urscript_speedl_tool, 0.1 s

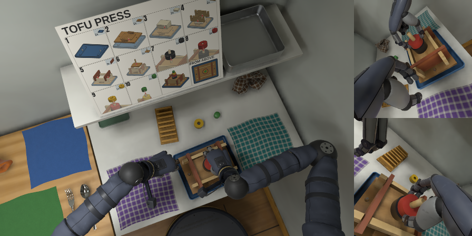R 138 1040 142, 0 100 3, -34 -2 94, 42, tips 15 18 124, 25 74 126, 6 75 126, -10 43 56, -22 42 51. L -30 1017 112, 0 100 0, -90 0 -44, 26, tips 15 -27 124, 24 -67 126, 7 -67 125, -10 -40 66, -22 -39 59. Base. Camera 1180, 1 96 30, 100 -1 0

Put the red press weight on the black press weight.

speedl(in_tool([0.000, 0.000, 0.008, 0.00, 0.00, 0.00]), a=5) # right
rq_move(183) # right
set_thumb([0.000, 0.000, 0.000]) # right
set_index([0.000, 0.000, 0.000]) # right
set_middle([0.000, 0.000, 0.000]) # right
set_ring([0.000, 0.000, 0.000]) # right
set_little([0.000, 0.000, 0.000]) # right
speedl(in_tool([0.000, 0.000, 0.000, 0.00, 0.00, 0.00]), a=5) # left
rq_move(188) # left
set_thumb([0.000, 0.000, 0.000]) # left
set_index([0.000, 0.000, 0.000]) # left
set_middle([0.000, 0.000, 0.000]) # left
set_ring([0.000, 0.000, 0.000]) # left
set_little([0.000, 0.000, 0.000]) # left
set_base([0.000, 0.000, 0.00])
